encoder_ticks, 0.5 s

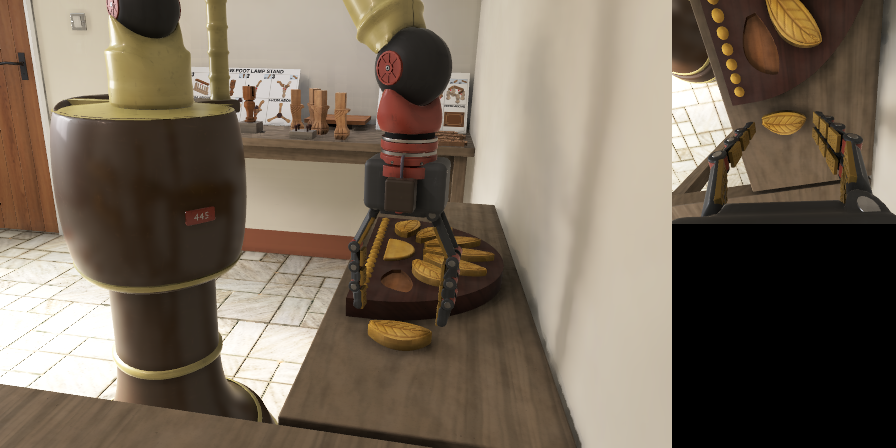R joints 0 41 29 72 0 37 61, 697 4 813, 1 0 -100, 87 49 1, 92. Torso joints 251. Camera 1071 -457 1103, -70 65 -31, 68 74 2
2045,2510,2374,2871,2048,2474,2744,92,251

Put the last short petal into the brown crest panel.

2044,2541,2378,2853,2047,2463,2746,52,251
